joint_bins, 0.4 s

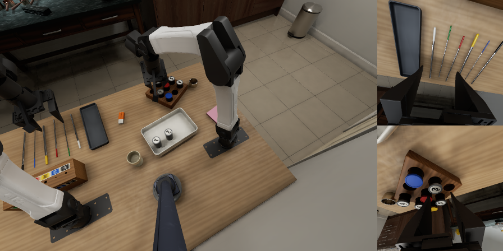R joints 27 15 96 51 103 37, 406 -139 84, 37 -6 -93, 22 98 2, 46. L joints 1 22 81 75 89 1, 397 293 110, 5 -1 -100, 0 100 -1, 75. Camera -102 -31 627, 43 -23 -87, -47 -88 0

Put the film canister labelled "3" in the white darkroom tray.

127 132 146 114 130 127 118 128 128 128 128 128 128 255
